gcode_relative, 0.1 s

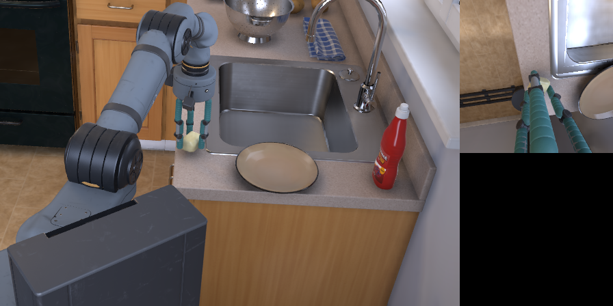R 452 -515 950, 0 0 -100, 0 -100 0, 46. Base. Camera -608 271 1871, 61 -53 -58, -60 -79 9

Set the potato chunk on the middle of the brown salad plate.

G91 G1 X-7.8 Y-4.9 Z14.3 A0.0 B0.0 C0.0 S43.0
